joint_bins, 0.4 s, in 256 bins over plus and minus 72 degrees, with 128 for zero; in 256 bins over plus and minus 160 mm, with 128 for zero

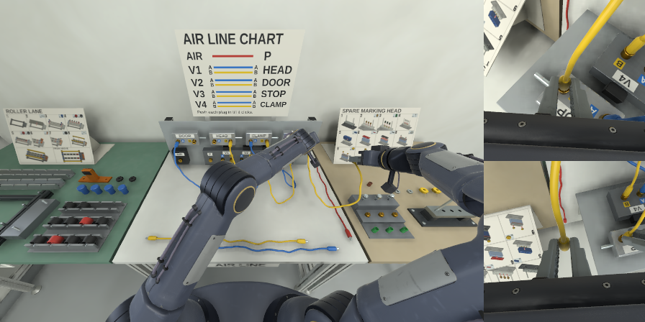R joints -18 7 -55 96 38 39 -60, 510 -442 213, 74 9 -66, 1 99 15, 14. L joints -49 67 -10 45 -32 31 76, 639 -290 192, 72 -41 -57, 2 82 -57, 14. Torso joints 456. Base. Camera 54 -2 626, 74 -1 -67, -1 -100 0

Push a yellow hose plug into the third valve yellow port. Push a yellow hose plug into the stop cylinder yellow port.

128 128 128 128 128 128 128 0 127 126 126 131 128 127 130 0 128 128 128 128
